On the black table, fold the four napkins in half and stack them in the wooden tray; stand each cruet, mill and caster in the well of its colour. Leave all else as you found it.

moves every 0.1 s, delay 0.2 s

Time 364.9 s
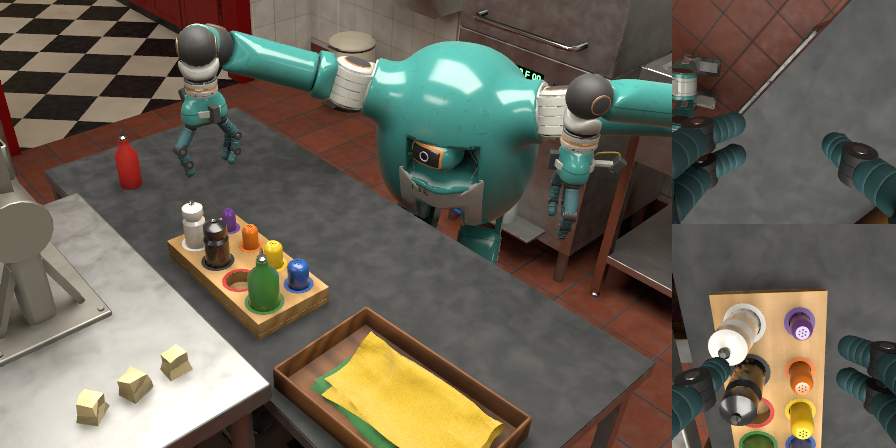C536 R438678555500600500574500567069t500456645i512542646m488542646e433646625 L602682513500600500486500401049t500534645i512467646m488467646e669642541

R474501530i500501500m500501500
R474501529
R473500528
R473500528
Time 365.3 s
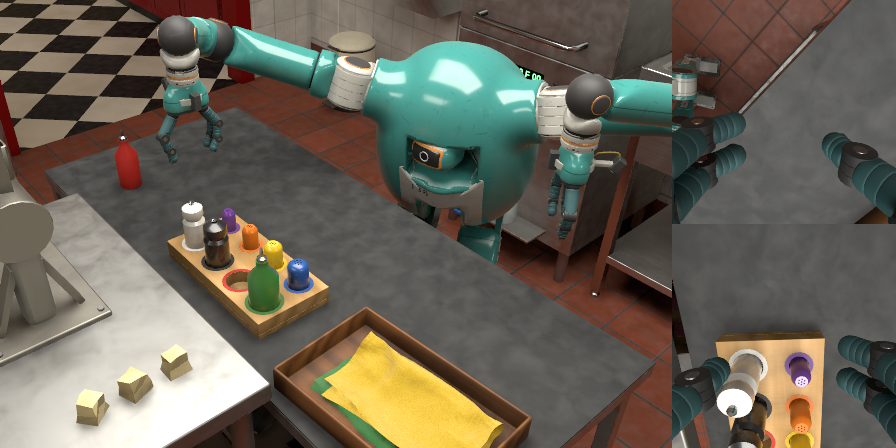C536 R427678568500600500574500567069t500456645i512542646m488542646e432648637 L602682513500600500486500401049t500534645i512467646m488467646e669642541

R472501528
R472501528
R472501527
R472500526
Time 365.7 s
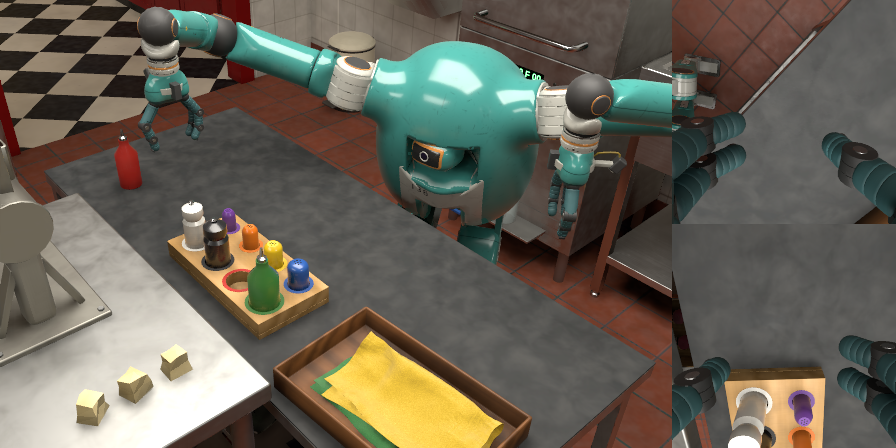C536 R415678580500600500574500567070t500456645i512543646m488543646e433649647 L602682513500600500486500401049t500534645i512467646m488467646e669642541

R472501526
R472501526e501504509
R471501526
R471502525
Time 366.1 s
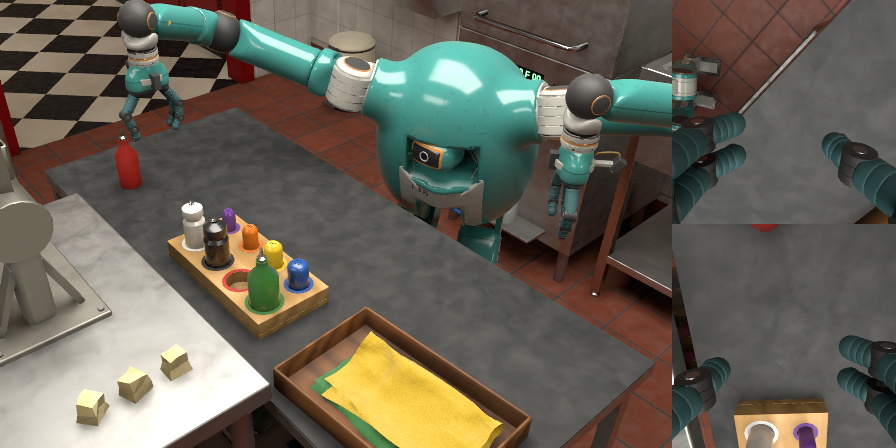C536 R403678592500600500574500567070t500456645i512543646m488543646e434649653 L602682513500600500486500401049t500534645i512467646m488467646e669642541

R470503525
R470502524
R471502523
R476502519
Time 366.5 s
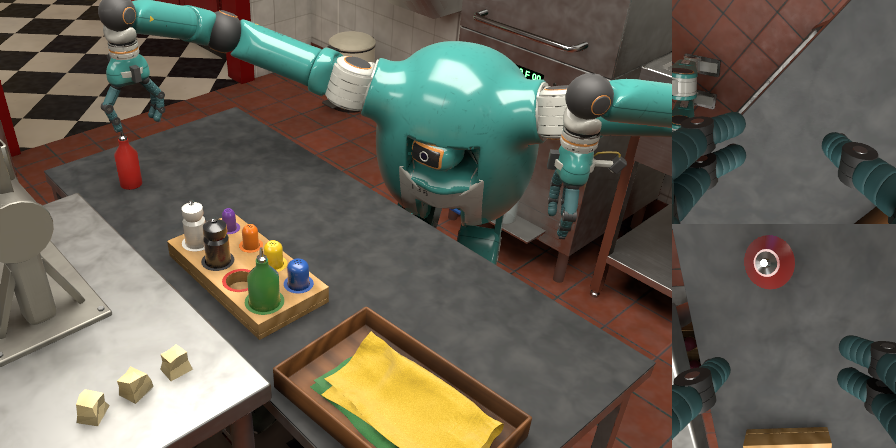C536 R390679603501600500574500567070t500456645i512543646m488543646e434650656 L602682513500600500486500401049t500534645i512467646m488467646e669642541

R482501513
R490500507
R497500502
hold
